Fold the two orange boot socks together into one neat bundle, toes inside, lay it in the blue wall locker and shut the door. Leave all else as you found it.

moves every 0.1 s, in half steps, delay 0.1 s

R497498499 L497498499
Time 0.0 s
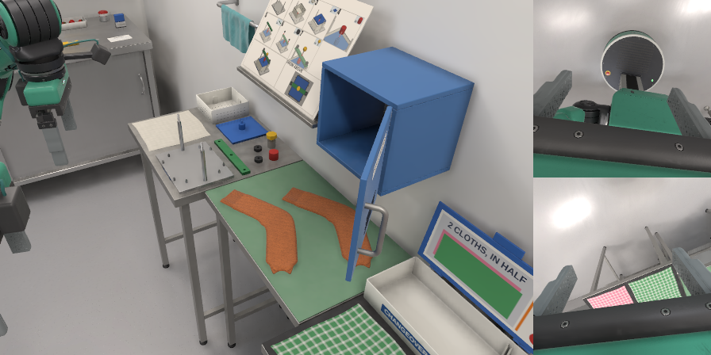C536 R430599336500600500478500598110e385587267 L411606421500600501523501403110e350593476

B502502502
B509507506
B518515512
B527523519
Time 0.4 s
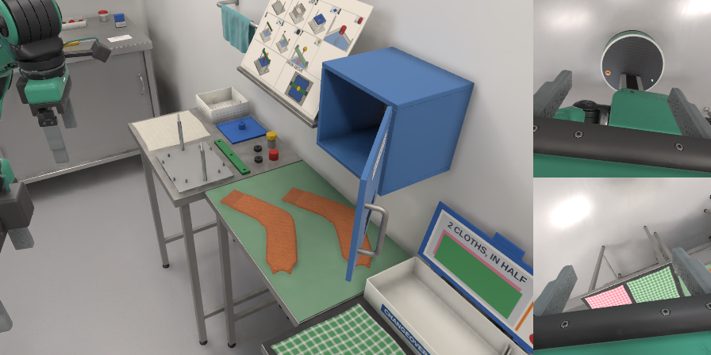C536 R433599341501600501476499597110e390587272 L412605425500600501524501403110e351593480

B534529525
B540534529
B544539532
B547541534
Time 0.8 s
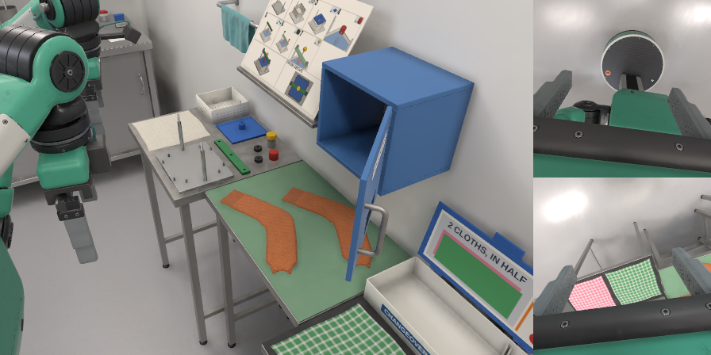C536 R448599370500600500468500595110e410587296 L420606452499600501533501405110e353593500

R494498500 B548542535
B548542535
B547542534
B543538532
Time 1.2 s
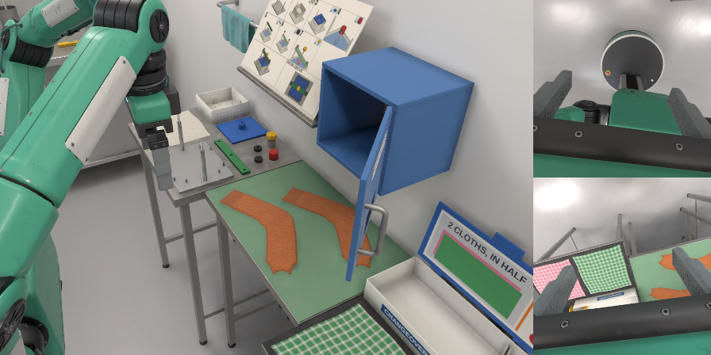C536 R462599406500600500458500591110e432587328 L426606485499600501542501409110e354593525

L495498497 B539534528
B532528523
B525521518
B517514512
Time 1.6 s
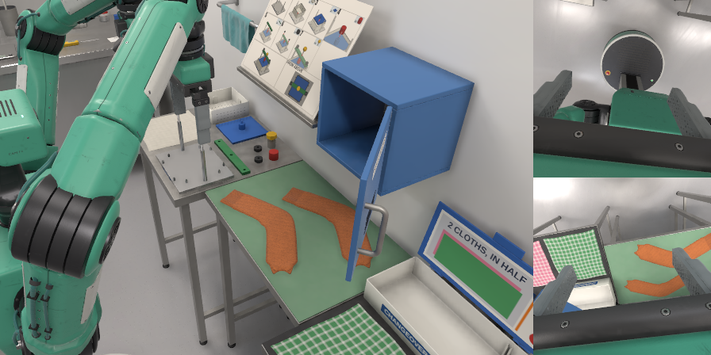C536 R469599432500600500451500587110e445587351 L427606508500600500549501413110e352593542

B508506506
hold
hold
hold
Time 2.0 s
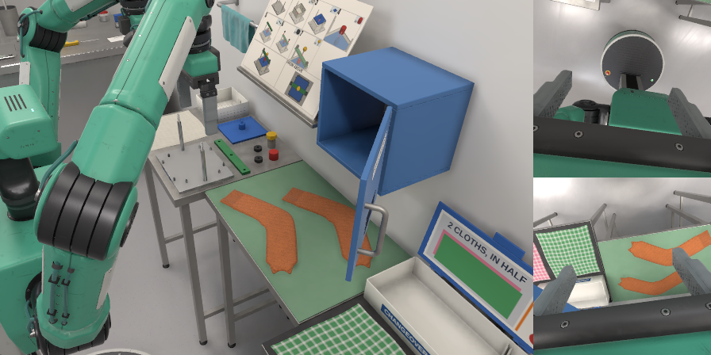C536 R469599434500600500451500587110e447587355 L427606510500600501550501413110e352593545

hold
hold
hold
hold
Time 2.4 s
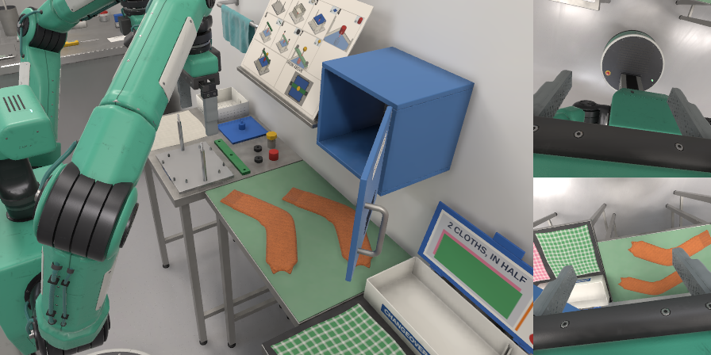C536 R470599435500600500451500587110e447587355 L427606511499600501550501413110e352593545

R507538496503504495493e534520482 L509532495503496497493
R520578498503508491486e569544467 L522568497506492492486
R529592499503508491500e579554466 L530584496508490491500
R527590499505510490493 L530582496508490491493
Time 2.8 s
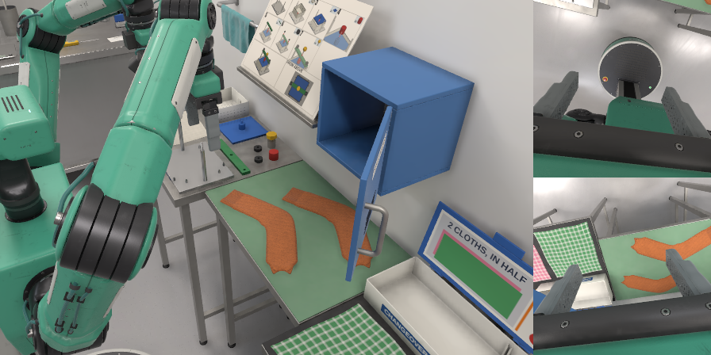C536 R474612434506600502454501589096e458595349 L431618510504600505554502416096e351595547

R523588499504510488500e545542470 L526580496508490491500e504508511
R518586498504508488492e544542475 L522578495508490491492e508510510
R521588499505508490500e535538478 L523578494508490491500e523520524
R525590500503510491493e534536481 L527580498507490489493e528522527
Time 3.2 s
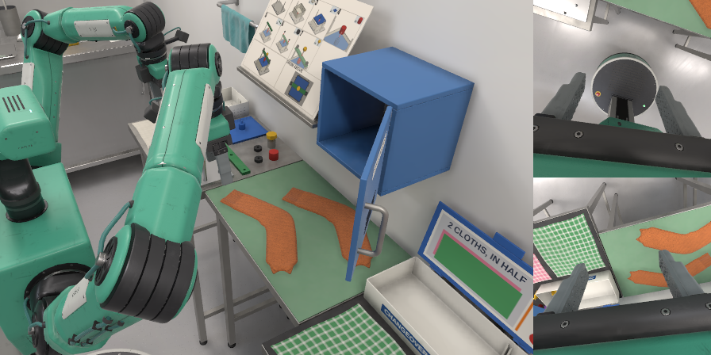C536 R479632434514599504461502592081e466603343 L437636509509599511560503420081e354598551

R525588500503510489500 L527580499507490489500e521512514
R523588499504508488493e533538485 L524580496508490491493e522506503
R523586499505508490500 L524578496508490491500e525504498
R528586501505510490493 L528578497508492491493e530502496
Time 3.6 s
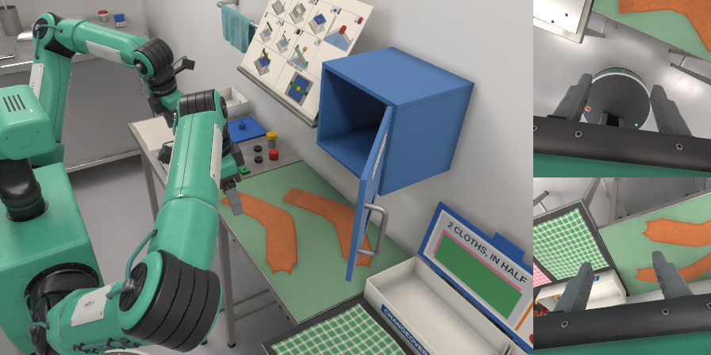C536 R485652435523597506468502595067e473611339 L443654509515597518566503425067e359600552

R533582506503510491500 L535576503508492491500e539502496
R540578512503508491497 L541570510506492492497e544504494
R551572519503506491500 L552568517506492492500
R561566524503506491497 L563562524506492492497
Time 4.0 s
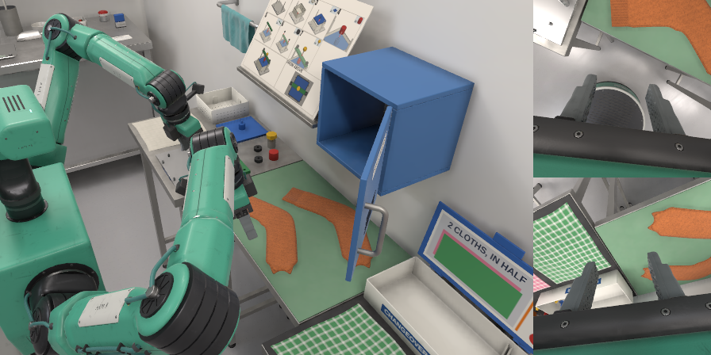C536 R493668436529596506473502596057e477614340 L451668510519596523570503429057e365600551

R567558531503506491500 L568556528506492492500
R575554536504506492497 L574556533506494494497e565518491
R580552539504506492500 L578552538504494494500e566520489
R581550541502506493497 L580552537504494494497e566526491
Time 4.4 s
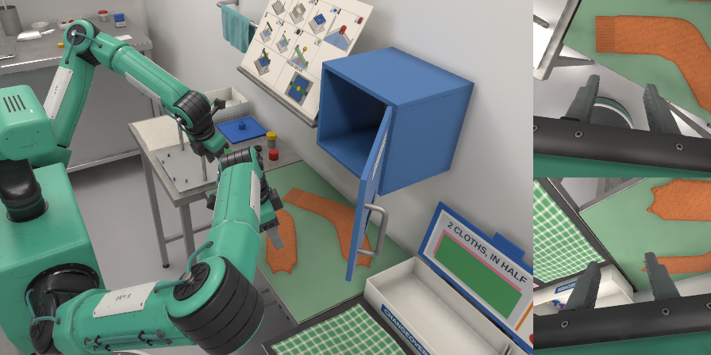C536 R509682443535594507478501598051e484619346 L467681516522594528574502433051e378603550

R581550541502506493500 L581552536506494492500e569530492
R583550540503506491497 L582552538506494492497e570534490
R583550540503506491500 L580550539506494494500e570542494
R581548541504506492497e540546550 L580550537506494494497e568562509
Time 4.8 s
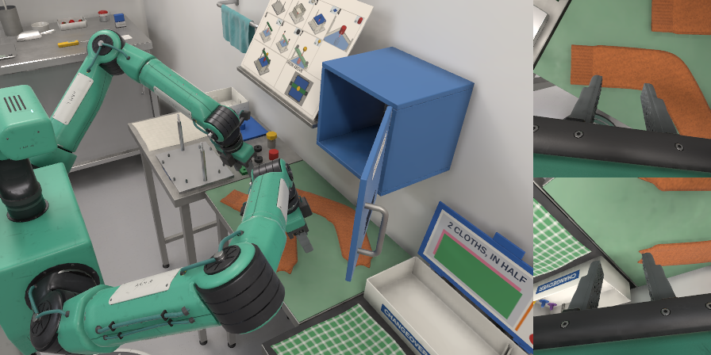C536 R529695453540591506483501599045e492624360 L488695525525591533578502437045e396611547

R583548542504506492500e542554551 L580550539506494492500e568566507
R578548540504504492500 L575550536504494492500e562556496
R554538529502502493500 L553538527
R526524515 L526526515
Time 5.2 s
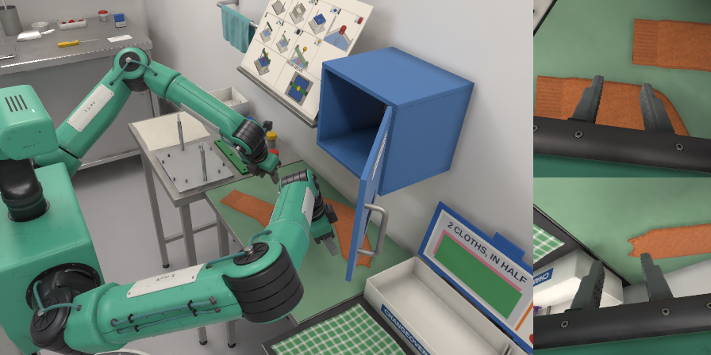C536 R545706461544589506487500599042e499633369 L504706532526589536580500440042e409623547

R508508506 L506510506
R501500502
hold
hold
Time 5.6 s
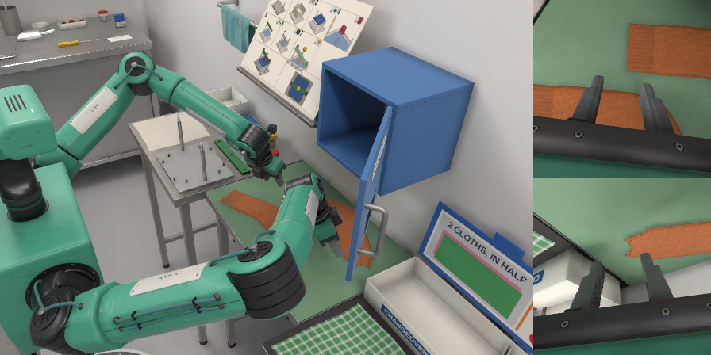C536 R547708462545589506487500599042e500634371 L505707533527589536580500440042e410624547

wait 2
R496496501 L496496501
R496494501
L496496501
hold
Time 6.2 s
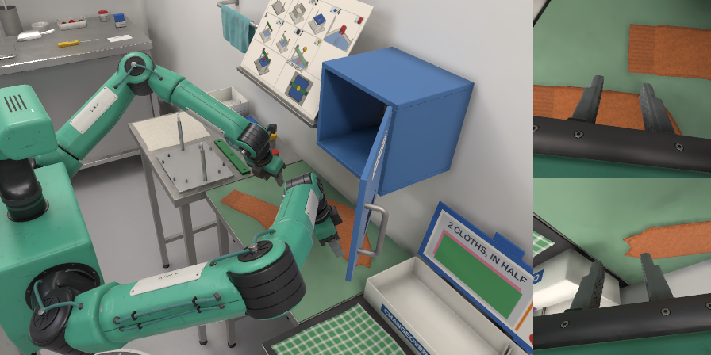C536 R546707462545589506486500599042e500634371 L505707533527589536580500440042e409624548

hold
hold
R521516512499504503500 L519516513500496500500
R544534524499506504500 L538536527499492503500e539562508
R557544532499508504500 L547548535497492503500e545576508
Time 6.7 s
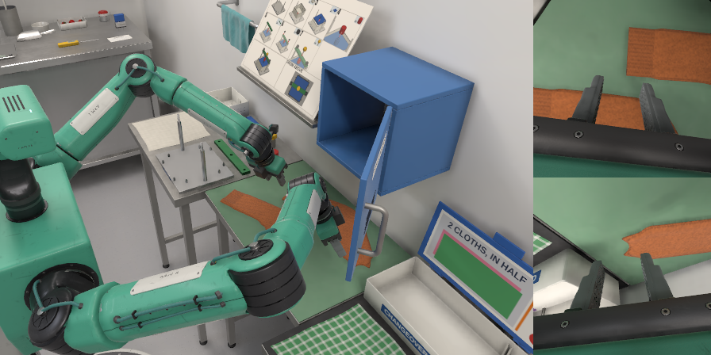C536 R550709463544590505488500599042e500635373 L507709535526589537581500442042e411626547

R556540530499508504500 L547546533494492502500e541562497
R551536527501508504500 L543538528496492501500
R546534525501506502500 L540536527498492501500
R528538516500504500500 L525538517
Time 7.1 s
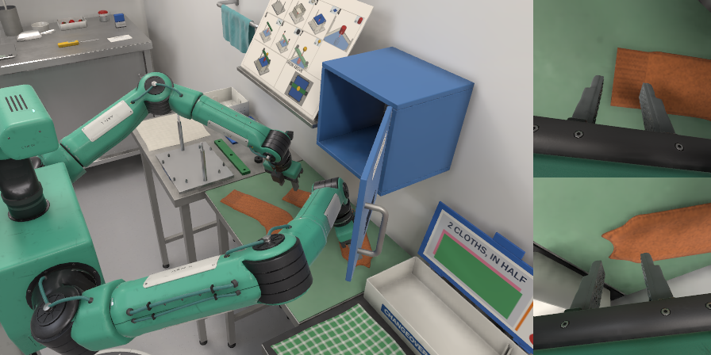C536 R563720470541591502495500600042e504645387 L519720543521591535585500448042e422642547

R509536508500502500500 L506538506500498500500
R498526501 L497526499
R497514497 L497516499
R497512497 L498512501
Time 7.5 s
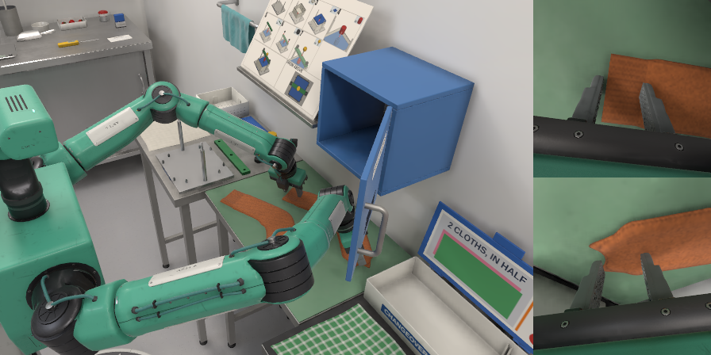C536 R565727471540591502496500600042e505648389 L521727543521591535586501449042e424646546

R498512501 L498512501
hold
R498506501 L496508501
hold
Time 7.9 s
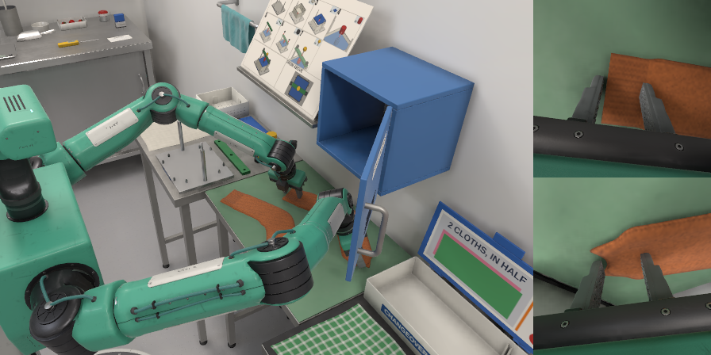C536 R565728471541591502496500600042e506649389 L521728543522591535586500449042e424646546

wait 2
R499504504498500501493 L501506497501500502493
R499504509498500501486 L505506496501500502485
R497504509 L505504496
R497502509500500500490 L505504496499500503490
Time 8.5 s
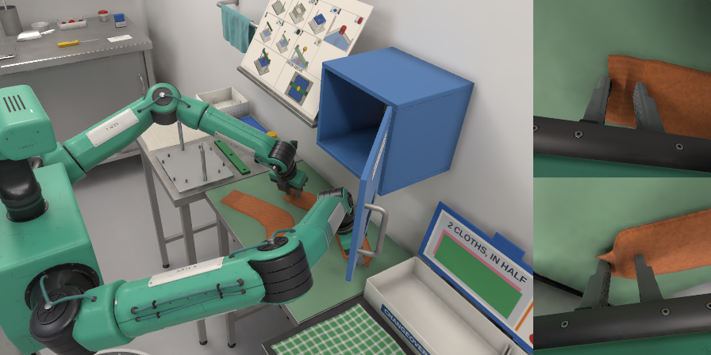C536 R565728472541591502496500600028e506649390 L522728543521591536586500449027e425647545

R497502509500500500490 L506502494498500501490
R497502509500500500494 L506502494500500500495
R497500511 L506500494
R497500509498500501494 L504500494500500500494
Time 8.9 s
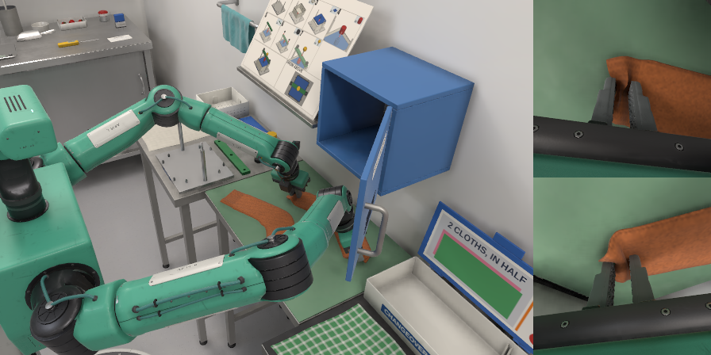C536 R565728474541591502496500600011e505650392 L524728542521591535586500449012e426648544

R497500509498500501494 L504500494500500500494
R496500508 L503500497
L501500497
R498498501
